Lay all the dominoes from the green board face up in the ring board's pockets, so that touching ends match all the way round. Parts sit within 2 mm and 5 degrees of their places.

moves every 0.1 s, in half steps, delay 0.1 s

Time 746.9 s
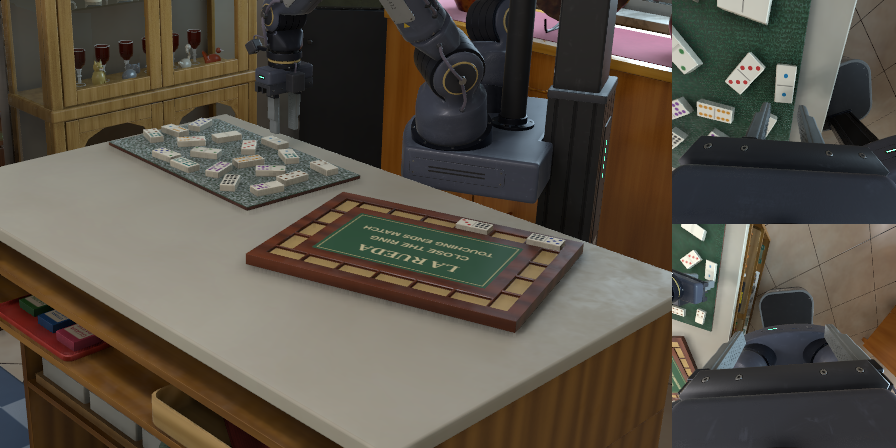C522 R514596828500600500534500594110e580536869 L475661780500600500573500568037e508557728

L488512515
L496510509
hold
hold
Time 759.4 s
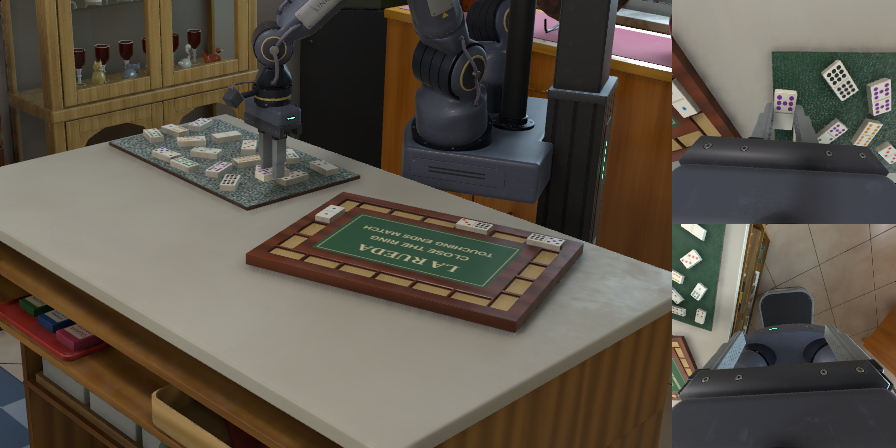C522 R514596828500600500534500594110e580536869 L477659710501600500434500575027e533547721

L557492414500450500500
L564496406500444500500
L569498399498440501500
L569498397498440501500
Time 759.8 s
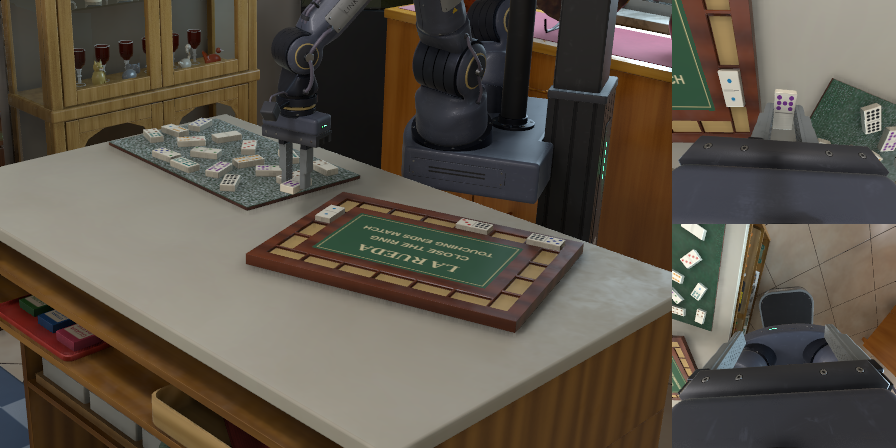C522 R514596828500600500534500594110e580536869 L488659694500600501412500548027e536546722

L570498396500440500500
L572498395500438500500
L570498396499438498500e506518468
L569498395497438499500
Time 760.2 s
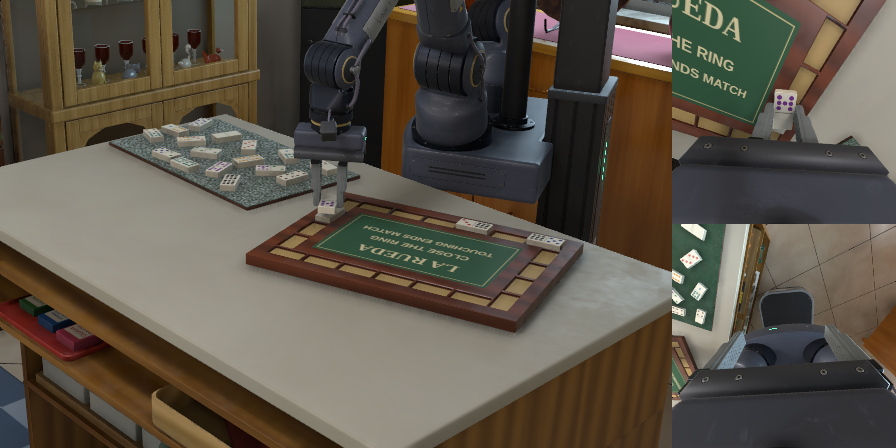C522 R514596828500600500534500594110e580536869 L502659672500600501400500506027e537547719

L569498395498438501500
L570498396498440501500
L572498395500440500500
L570498396500440500500
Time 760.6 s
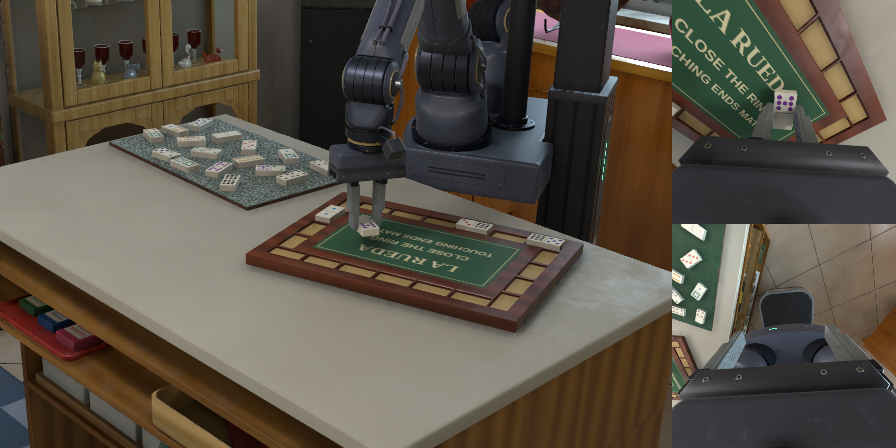C522 R514596828500600500534500594110e580536869 L517659649500600500408500462027e538553710

L569500397500440500500
L565500404497442499500
L559502413497448499500
L547504431498458501500
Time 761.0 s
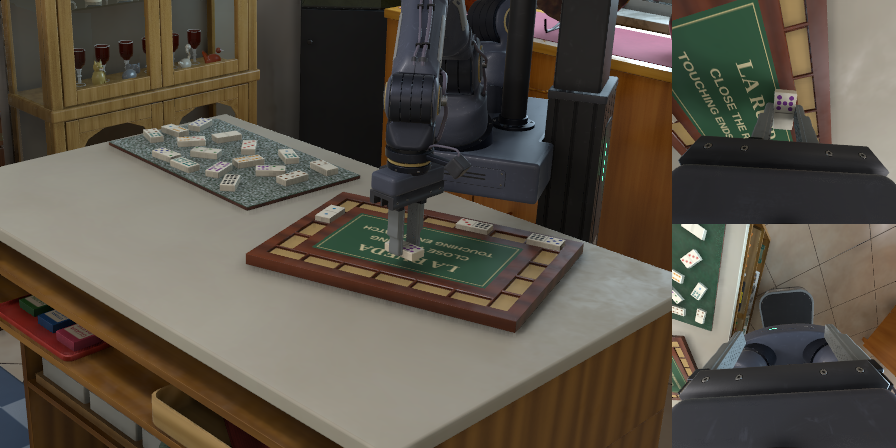C522 R514596828500600500534500594110e580536869 L531659628500600500432500426027e539563699

L539508444498468501500
L530510458500476500500
L518510473500484500500
L511508486499490498500
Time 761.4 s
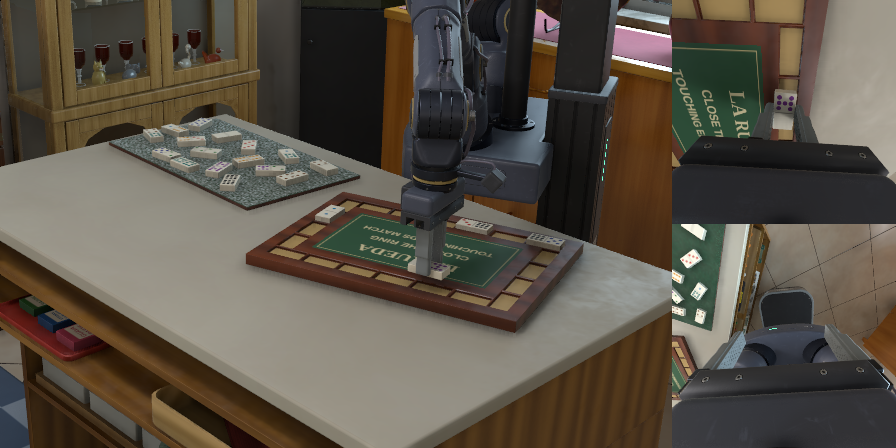C522 R514596828500600500534500594110e580536869 L539661617500600501451501413027e541574689

L506504495497494499500
L502502499
L503500501
hold
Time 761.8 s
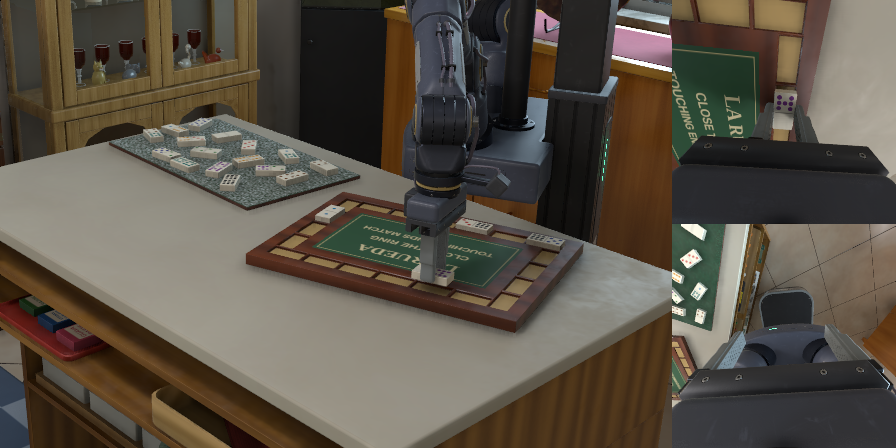C522 R514596828500600500534500594110e581536869 L539662615500600500454500411027e541575689

L501498502
L501498502
L499508503
L499518503
L499518503
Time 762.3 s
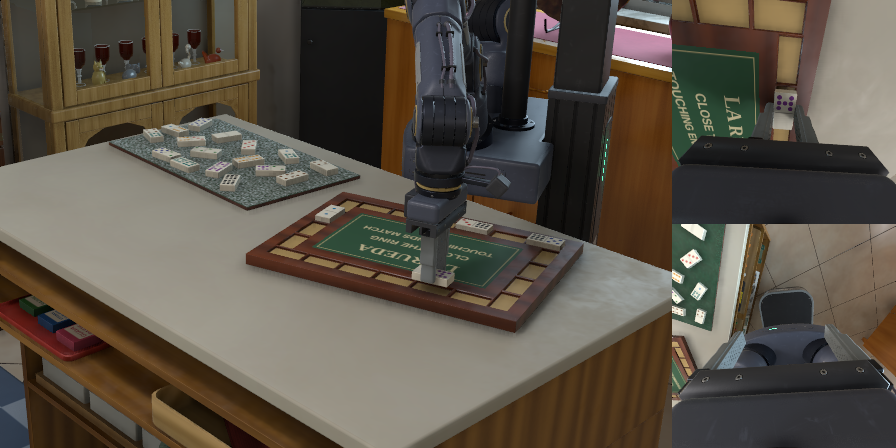C522 R514596828500600500534500594110e580536869 L539663616500600500454500411027e541575689

L501512502
L503508501
L501506502
hold
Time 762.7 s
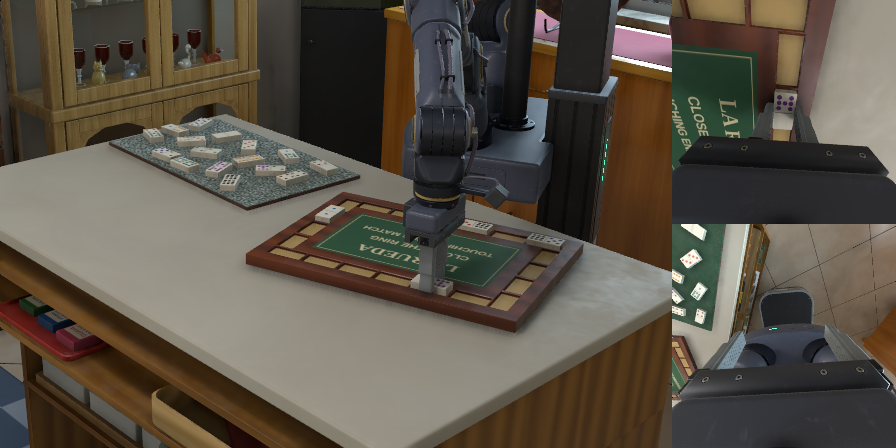C522 R514596828500600500534500594110e580536869 L539666616500600500454500411027e541577688

L501500502
hold
hold
L501500502500500500510
hold
L501498502
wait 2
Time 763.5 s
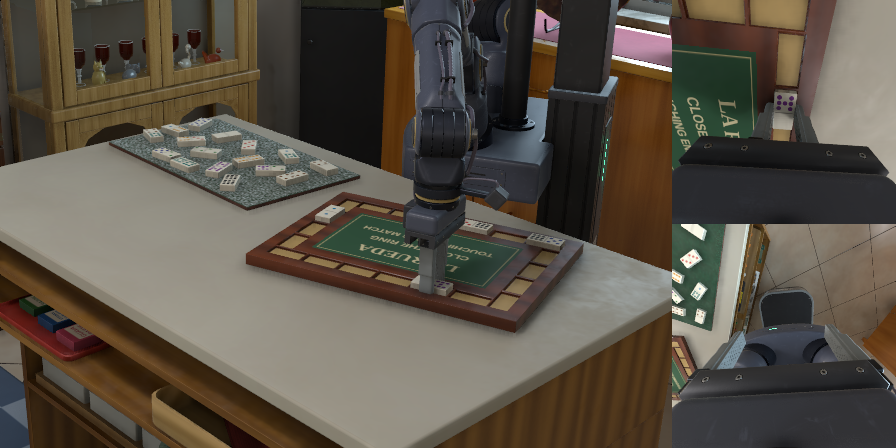C522 R514596828500600500534500594110e580536869 L539667616500600500454500411029e541577688

hold
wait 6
L501484502
L499470503
L494464510e505480511
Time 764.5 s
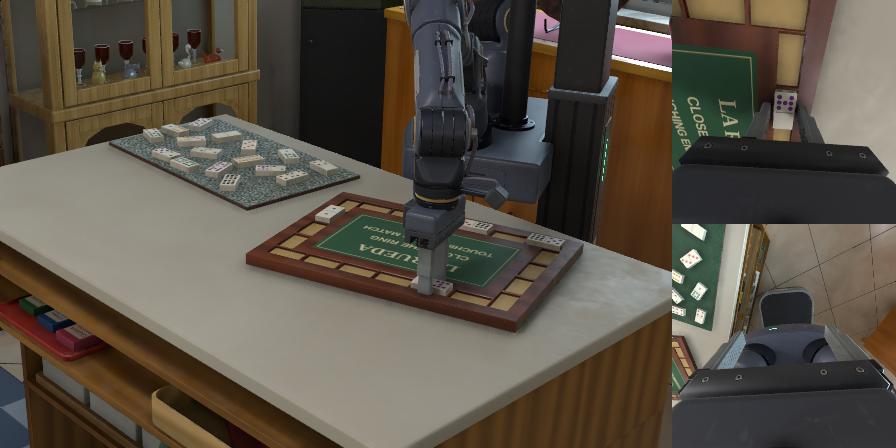C522 R514596828500600500534500594110e580536869 L539666616500600500454500411037e541577688

L486470521500502500500
L475478538500504500500
L462484553500506500500
L448490574500508500500
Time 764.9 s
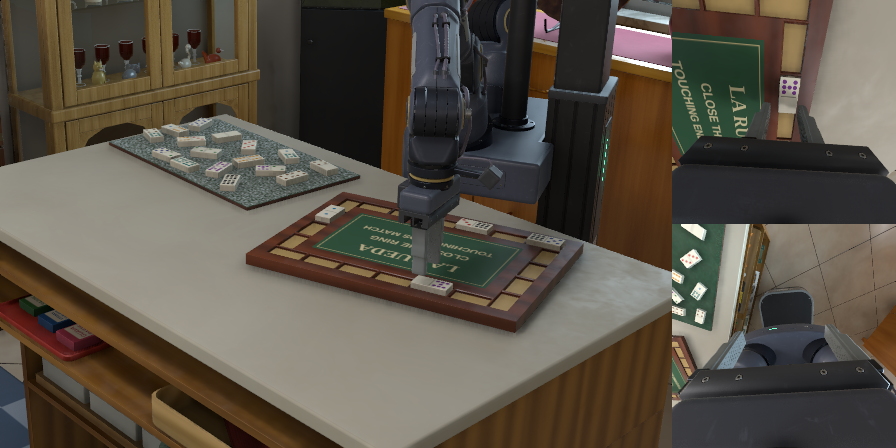C522 R514596828500600500534500594110e580536869 L536660620500600500452500412037e540571692

L437494591500510500500
L426496601501510502500
L424496606501512502500
L423498609502512499500
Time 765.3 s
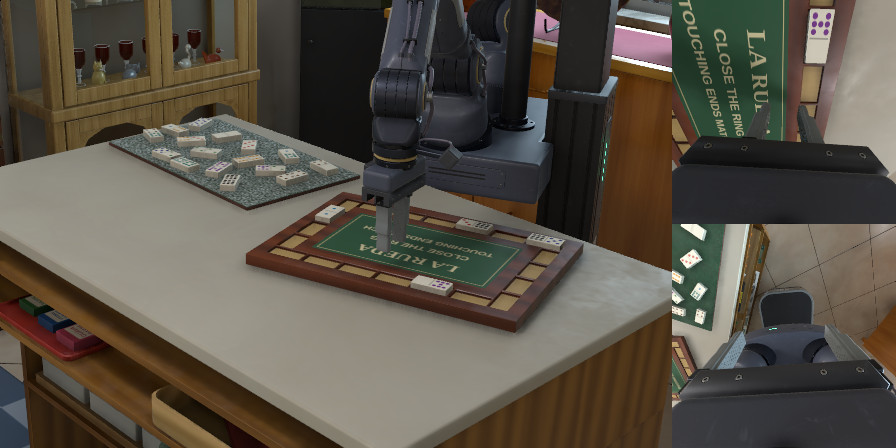C522 R514596828500600500534500594110e580536869 L521659640500600500446499416037e535556707

L422498610502512499500
L421498608500512500500
L420498611500512500500
L422498610500510500500
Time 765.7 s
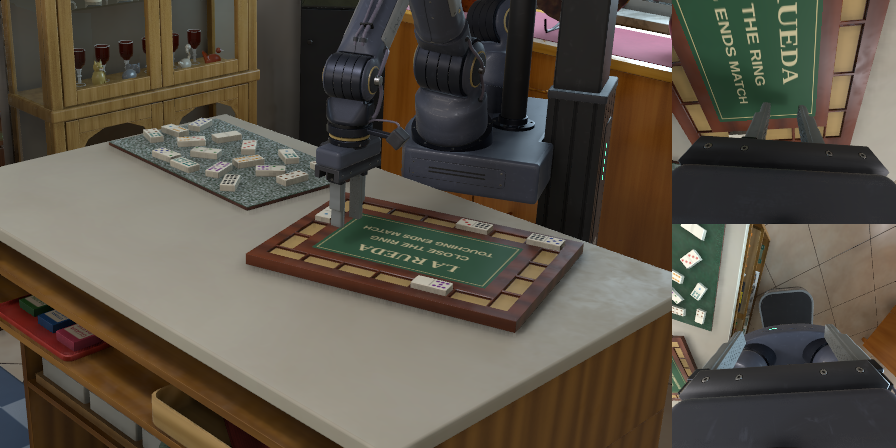C522 R514596828500600500534500594110e580536869 L506659660500600500439500421037e534551715

L422498610501512502500
L423498609501512502500
L420498611502512499500e490496512
L422498610502512499500
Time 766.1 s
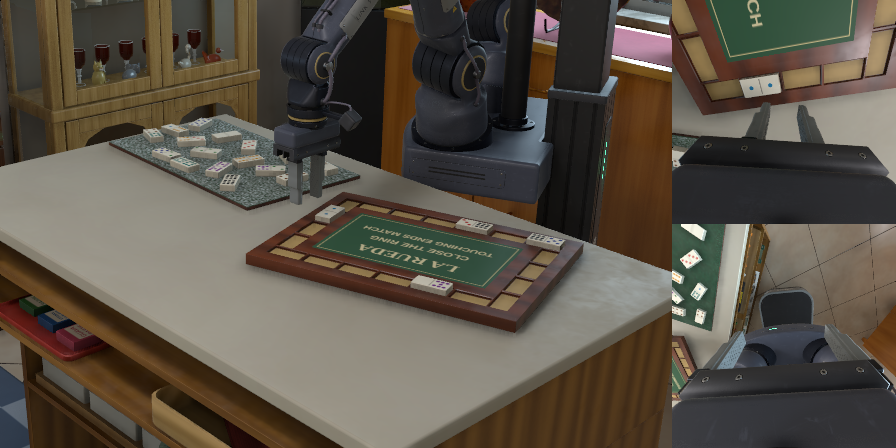C522 R514596828500600500534500594110e580536869 L489659683500600500433499426037e532547722

L424498606500510500500
L422498610501512502500
L423498609501512502500
L422498610501512502500
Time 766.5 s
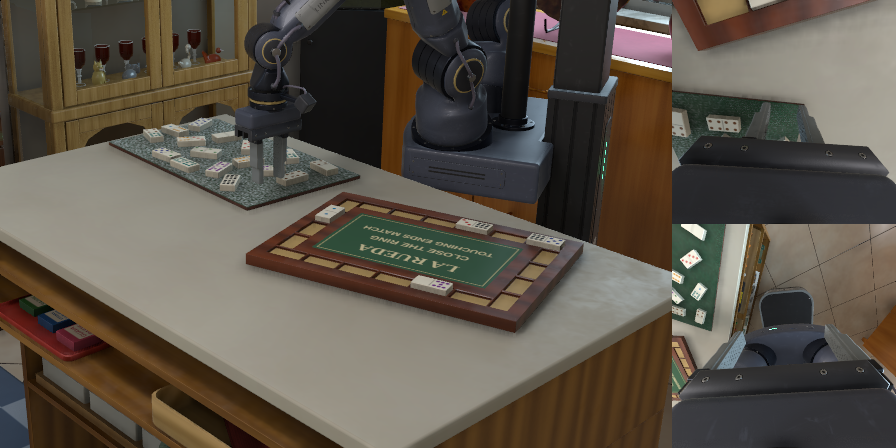C522 R514596828500600500534500594110e580536869 L472659706500600500427500432037e527548723

L422498610500512500500
L420498611500512500500
L423498612500512500500e437528517
L424498606501510502500
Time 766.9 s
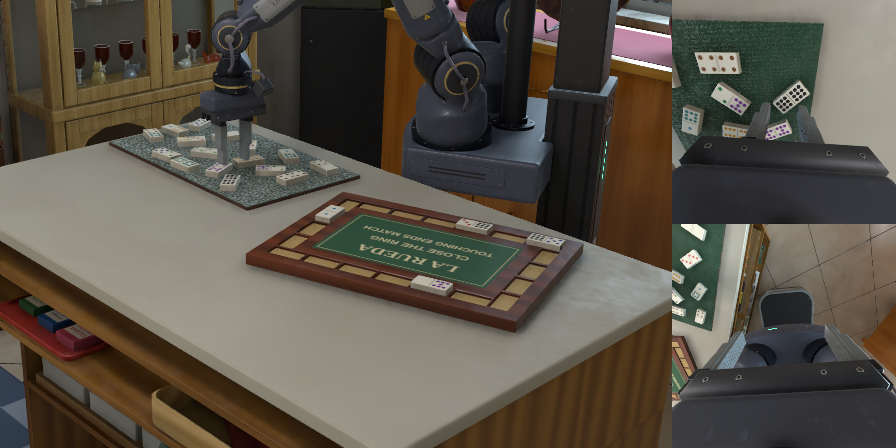C522 R514596828500600500534500594110e580536869 L452659732500600500420500440037e513553728

L423498607501512502500
L423498609500512500500
L423498609500512500500
L423498609501512502500
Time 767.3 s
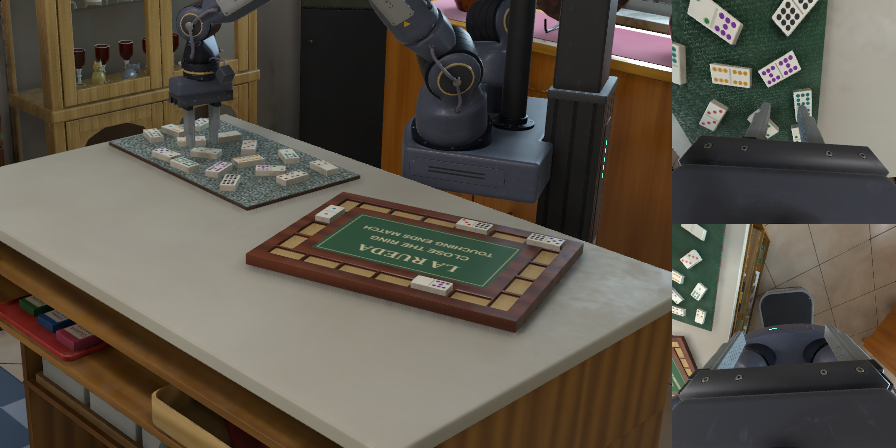C522 R514596828500600500534500594110e580536869 L437659751501600500416500446037e502559734

L424498606501512502500
L429500602501510502500e439558561
L435504592501510502500e445560560
L445508578501508502500e455558557
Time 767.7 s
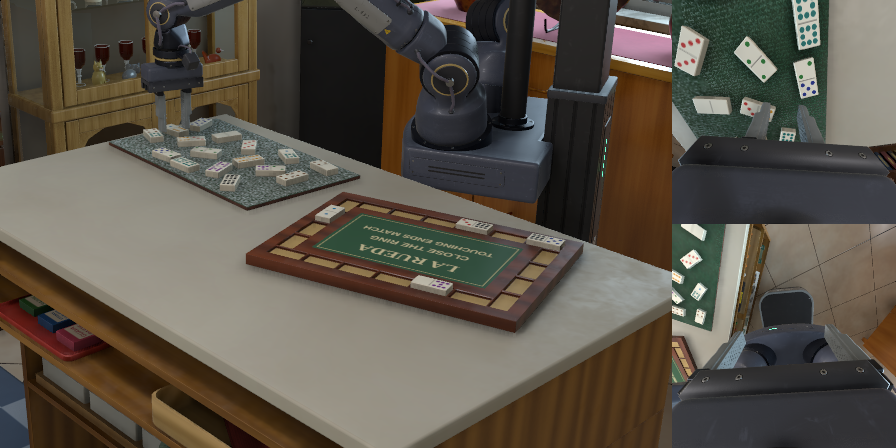C522 R514596828500600500534500594110e581536869 L421659774501600500412501453037e488569746

L459512560499506503500e465550550
L470514542499504503500
L480514531501504502500
L490512516
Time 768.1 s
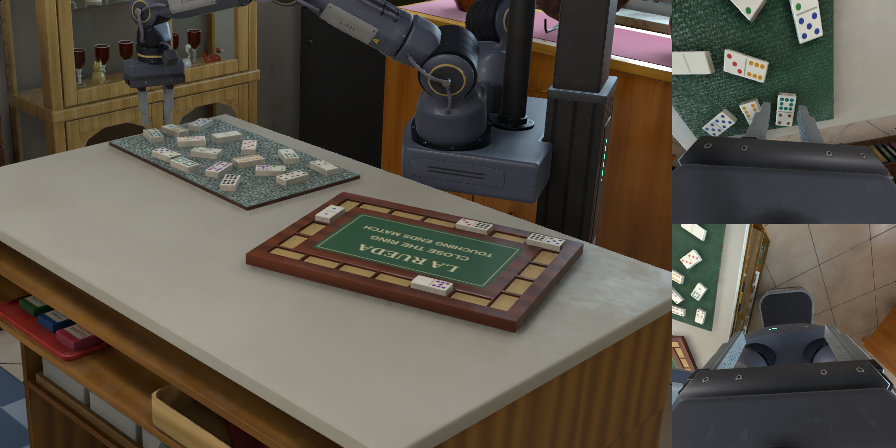C522 R514596828500600500534500594110e581536869 L411661787500600500410500457037e480580757

L496508509
hold
hold
hold
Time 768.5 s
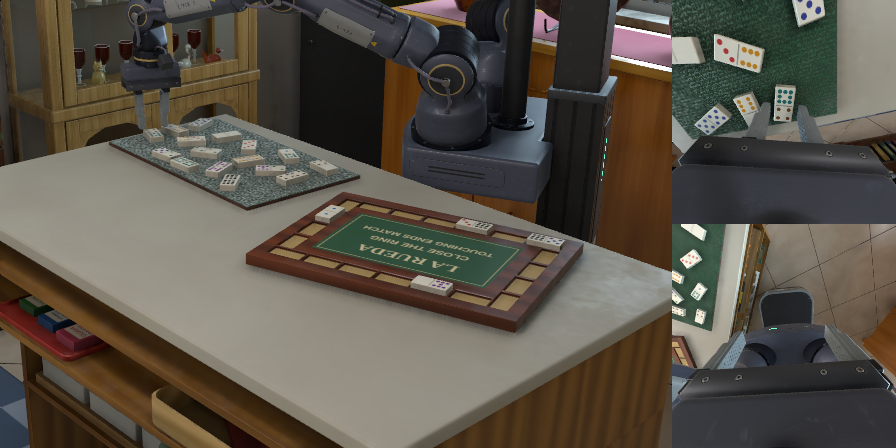C522 R514596828500600500534500594110e581536869 L409664790500600500409500458037e478583759

hold
L502510499
L503522501
L503524501
L503516501
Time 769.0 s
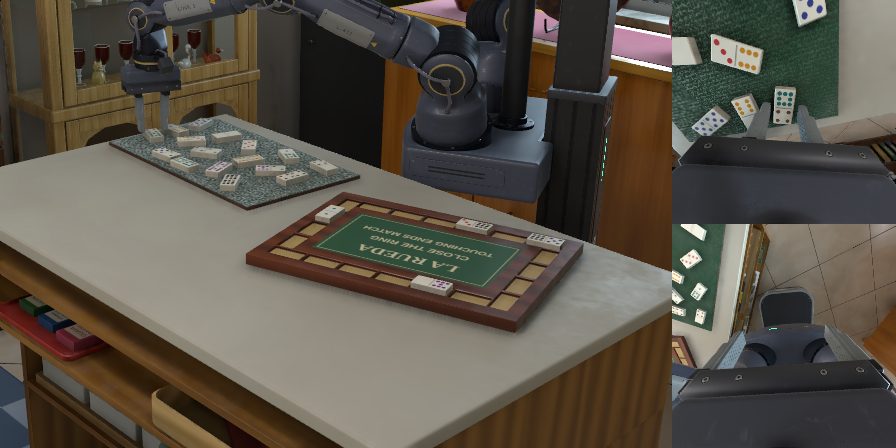C522 R514596828500600500534500594110e581536869 L409667790500600500409500458037e478584759

L502508499
hold
hold
L503498501500500500478
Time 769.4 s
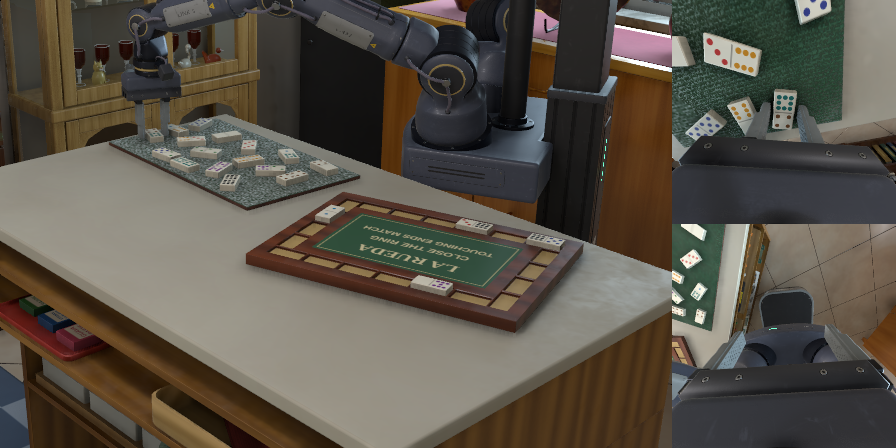C522 R514596828500600500534500594110e581536869 L409669789500600500409500458037e478585759

hold
hold
hold
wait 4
L502478499
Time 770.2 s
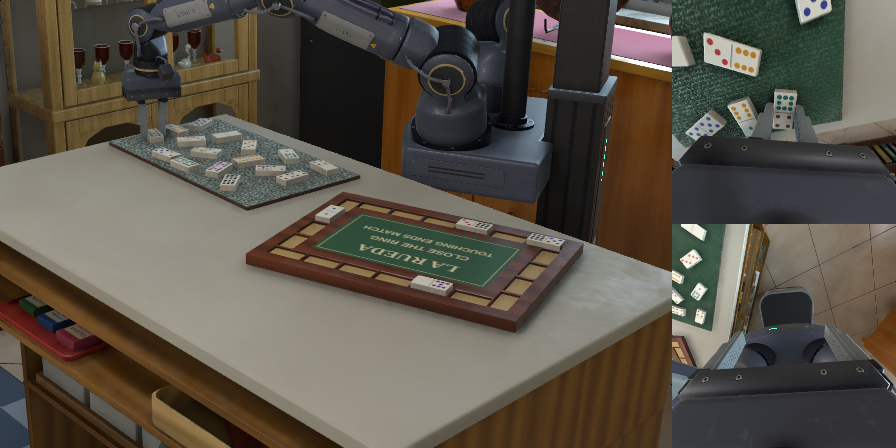C522 R514596828500600500534500594110e581536869 L409669789500600500409500458027e478585759

L504458498500502500500
L507454492500506500500
L514466479500510500500
L524476459500518500500
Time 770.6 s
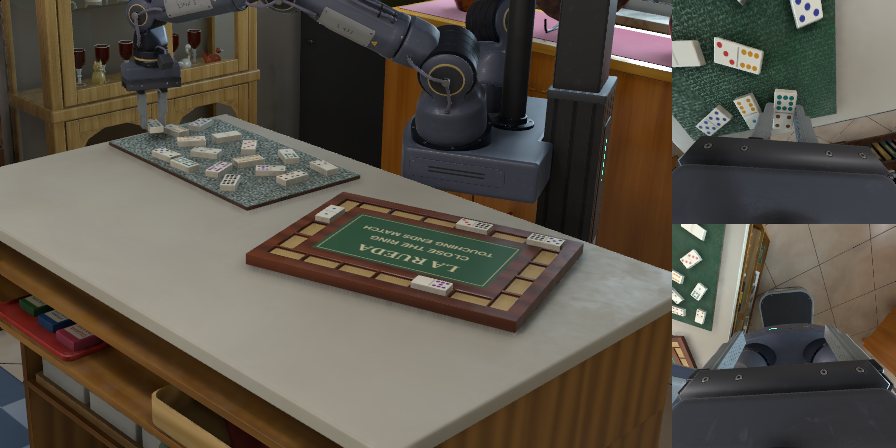C522 R514596828500600500534500594110e581536869 L410662789500600500409500460027e479582758

L532482441500528500500
L543488417500540500500
L552494401499548498500
L560496388499554498500e547464413
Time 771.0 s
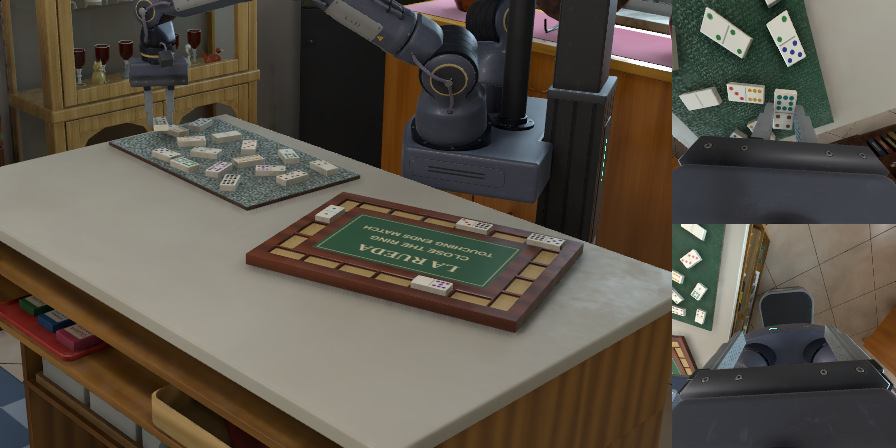C522 R514596828500600500534500594110e581536869 L416659777500600500402500479027e485574748

L563496382500558500500
L567498376500562500500
L566498378500560500500
L567498376499560498500
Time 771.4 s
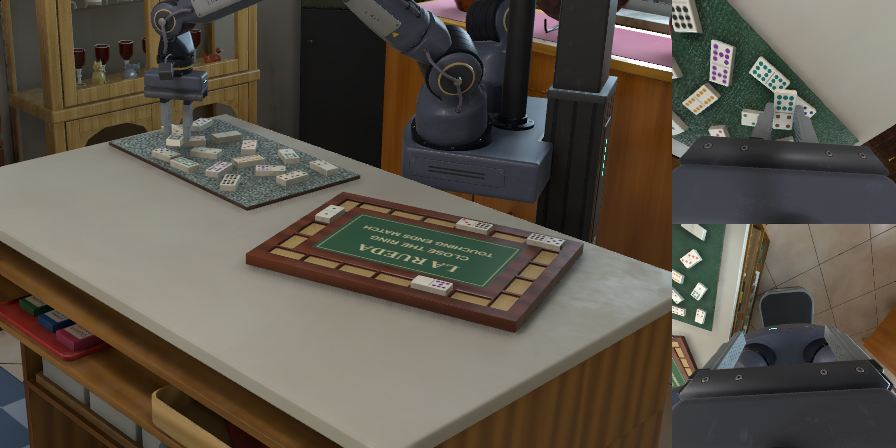C522 R514596828500600500534500594110e580536869 L429659752500600500402500520027e496566730

L566496378499560498500
L566498378500562500500
L566498378500562500500e562488450
L566498378500562500500
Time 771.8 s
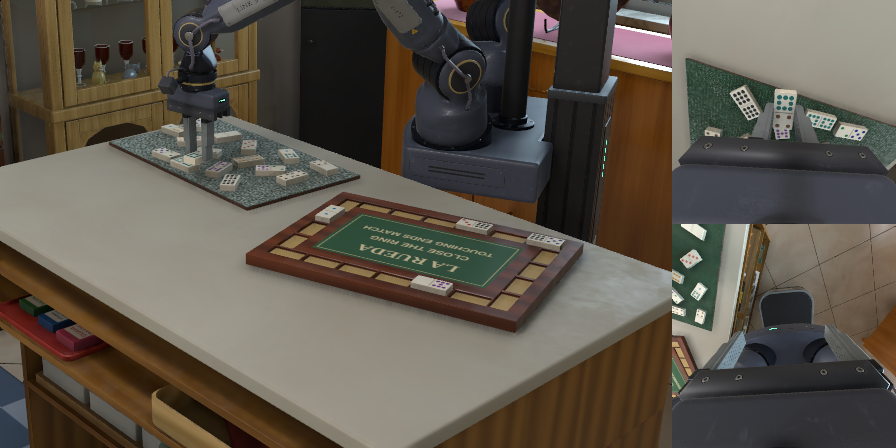C522 R514596828500600500534500594110e580536869 L444659723500600500424499564027e513560716

L565498377499562498500
L565498377500562500500
L566498378500560500500
L567498376498560501500
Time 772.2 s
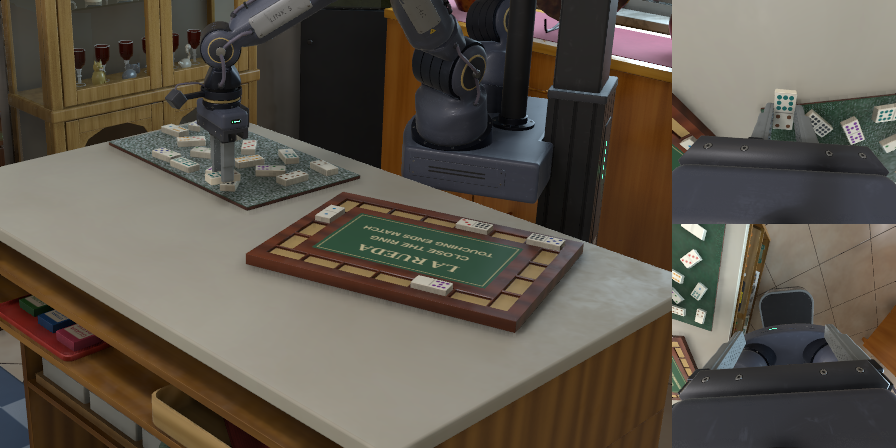C522 R514596828500600500534500594110e580536869 L456659700500600501454500589027e522559710

L567498376498562501500
L565496377498562501500e541518461
L564498379499562498500
L562500385499558498500
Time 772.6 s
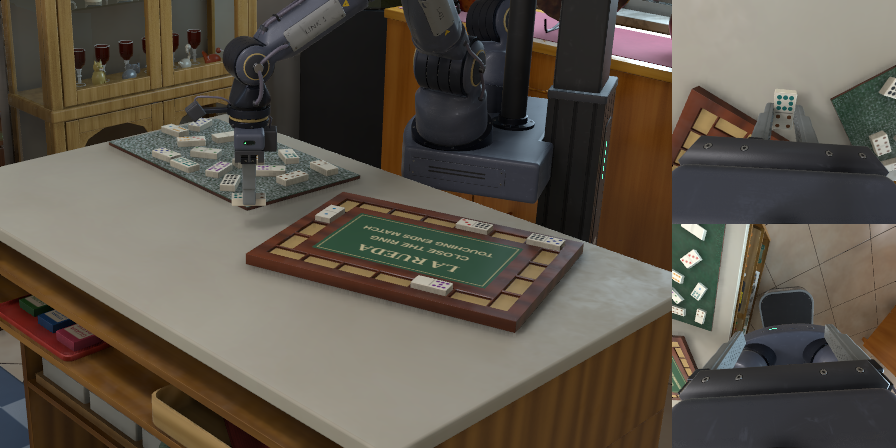C522 R514596828500600500534500594110e580536869 L471659671500600500501500600027e533562701

L556502399500552500500
L547504417498542501500
L539508431498536501500
L526510450498526501500
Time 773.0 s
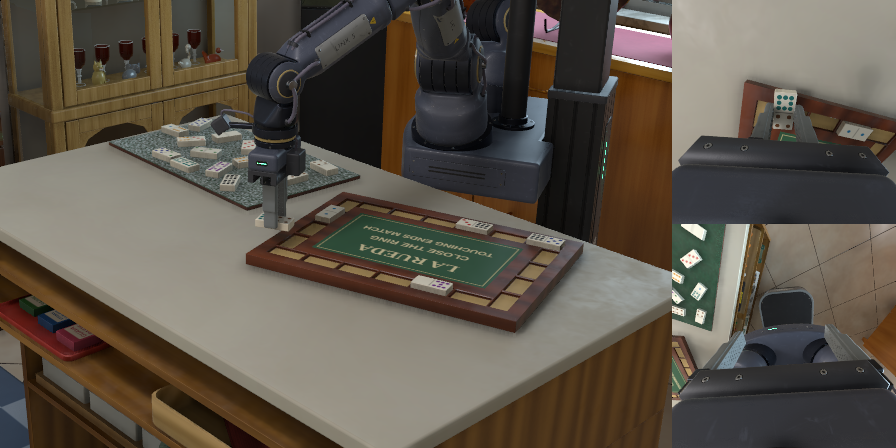C522 R514596828500600500534500594110e580536869 L481659652500600500533500595027e536567696

L519510468500516500500
L511508483500510500500
L507506492
hold
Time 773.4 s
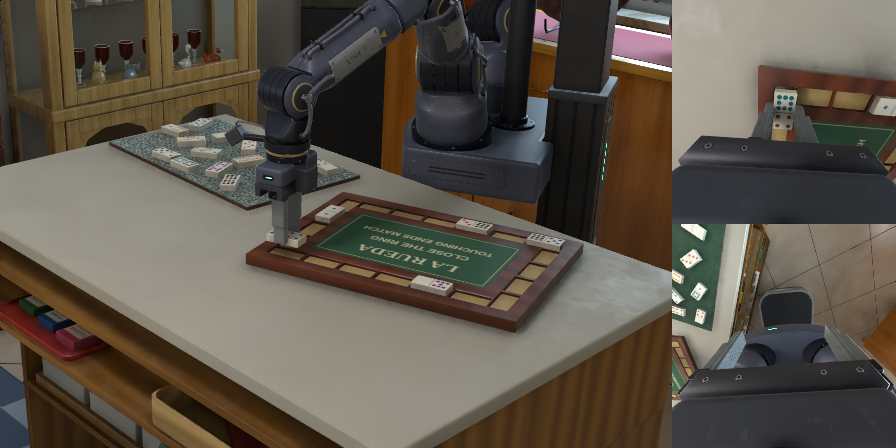C522 R514596828500600500534500594110e580536869 L485662644500600500546499589027e538571692

hold
hold
L500508500
L500516500
L501518502
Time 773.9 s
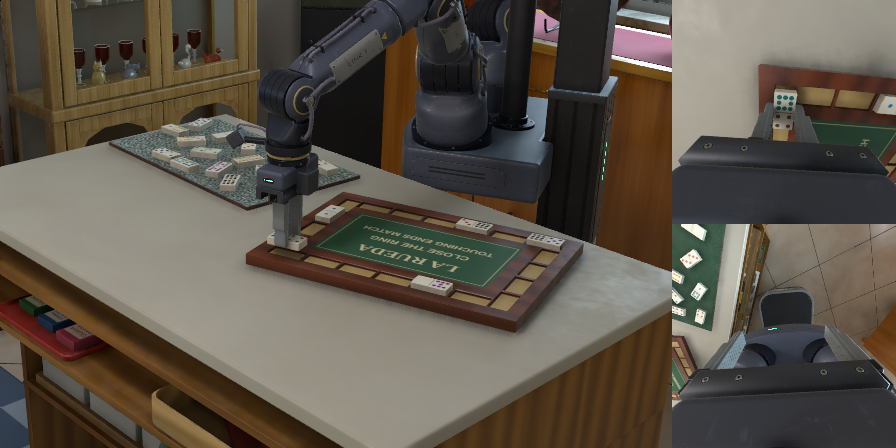C522 R514596828500600500534500594110e580536869 L485663644500600500546500589027e538572692

L501512502
L503508501
L503506501
hold
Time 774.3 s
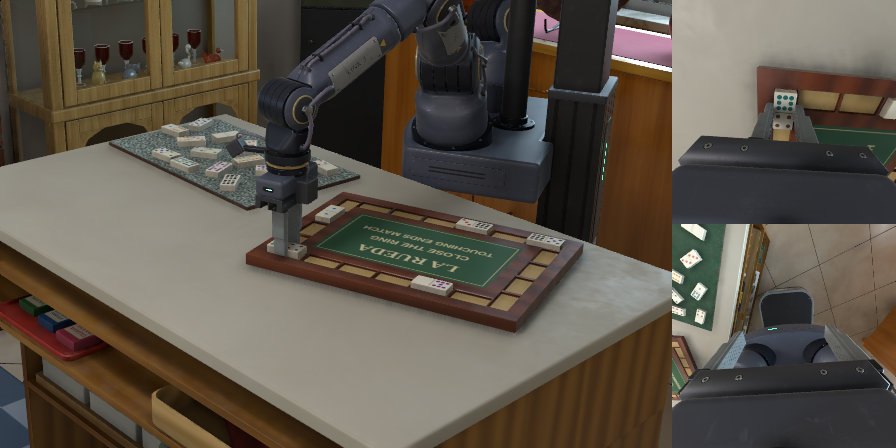C522 R514596828500600500534500594110e580536869 L485666644500600500546500589027e537573691

hold
L501500502500502500510
L501498502
hold
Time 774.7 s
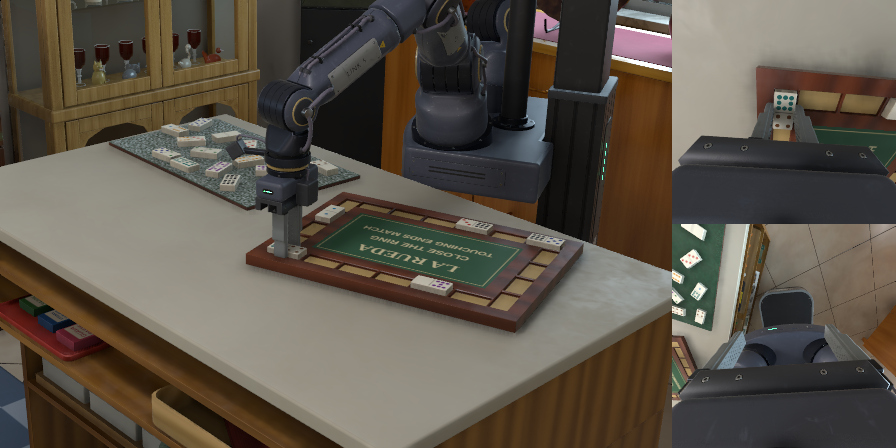C522 R514596828500600500534500594110e580536869 L485667644501600500547500588027e537573691

hold
hold
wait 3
L501482502
L501468502
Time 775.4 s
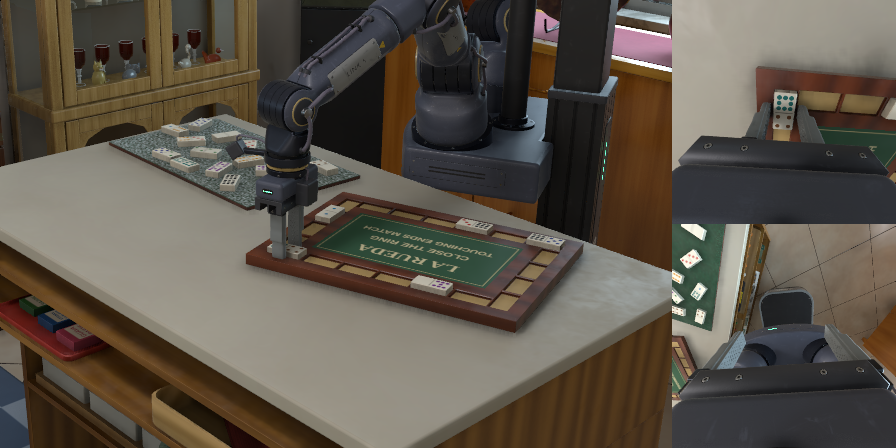C522 R514596828500600500534500594110e580536869 L485667644501600500547500588037e537573691

L497464511e508486507
L491472522e505484511
L483478540500502500500e499480516
L472484559500506500500
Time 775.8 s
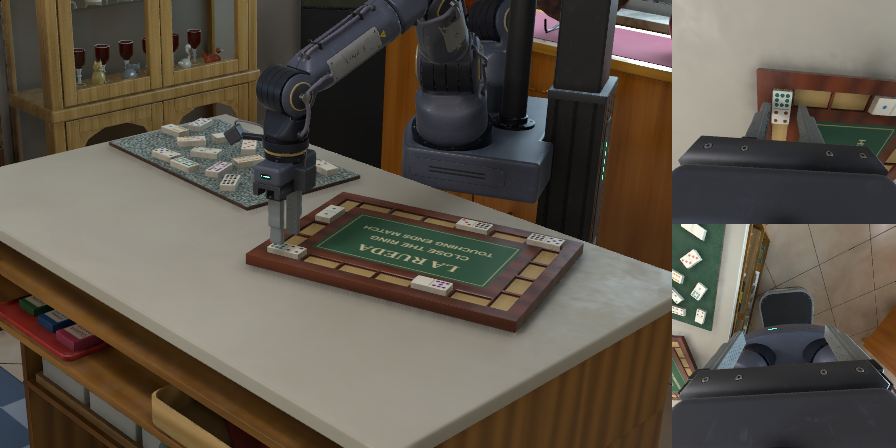C522 R514596828500600500534500594110e580536869 L484660647501600500547500588037e538569694

L460490579500508500500
L452494594500508500500
L446496609500508500500
L442496615500508500500
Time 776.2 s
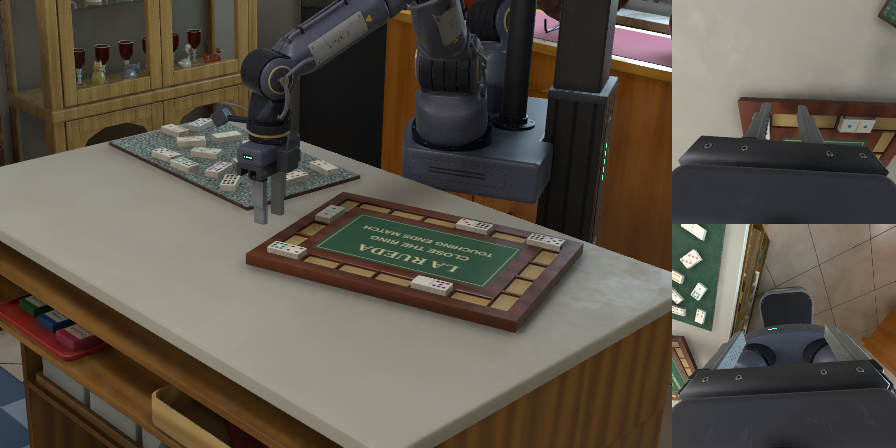C522 R514596828500600500534500594110e580536869 L476659661501600500551500586037e535565698

L440498623501510502500
L439498621501510502500
L441498621500510500500e463502515
L441498618500510500500
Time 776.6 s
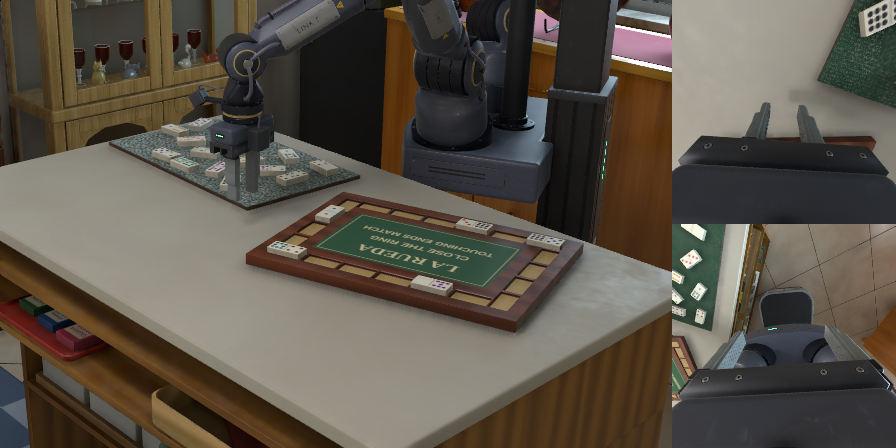C522 R514596828500600500534500594110e580536869 L463659686500600500557500582037e529561704

L441498618500510500500
L441498618500510500500
L441498618501508502500
L441498618503508501500
